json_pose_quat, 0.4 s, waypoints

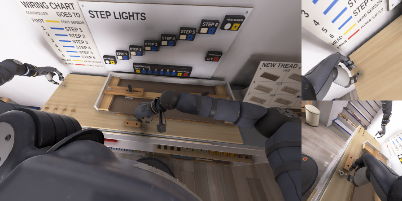R 303 164 944, 0 0 -100, -30 95 0, 4, tips 15 33 124, 16 60 126, 6 44 74, -10 40 66, -21 39 60. L 311 799 938, 0 0 -100, -95 -31 0, 23, tips 15 -28 124, 24 -65 125, 6 -66 125, -10 -40 66, -21 -39 60. Base. Head 26 56. Camera 114 32 1473, 50 25 -83, 44 -90 0
{"right": {"position": [0.303, 0.164, 0.944], "rotation": [0.001, 0.151, -0.988, 0.002], "gripper": 0.004, "thumb": [0.015, 0.033, 0.124], "index": [0.016, 0.060, 0.126], "middle": [0.006, 0.044, 0.074], "ring": [-0.010, 0.040, 0.066], "little": [-0.021, 0.039, 0.060]}, "left": {"position": [0.311, 0.799, 0.938], "rotation": [0.002, 0.809, -0.588, 0.000], "gripper": 0.023, "thumb": [0.015, -0.028, 0.124], "index": [0.024, -0.065, 0.125], "middle": [0.006, -0.066, 0.125], "ring": [-0.010, -0.040, 0.066], "little": [-0.021, -0.039, 0.060]}, "base": [0.000, 0.000, 0.000], "head": [0.455, 0.977]}

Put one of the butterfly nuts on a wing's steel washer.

{"right": {"position": [0.302, 0.164, 0.944], "thumb": [0.015, 0.032, 0.124], "index": [0.016, 0.061, 0.125]}, "left": {"position": [0.312, 0.800, 0.935], "rotation": [0.001, 0.809, -0.588, 0.000], "thumb": [0.015, -0.028, 0.125], "index": [0.024, -0.066, 0.126], "little": [-0.022, -0.039, 0.060]}, "head": [0.452, 0.978]}
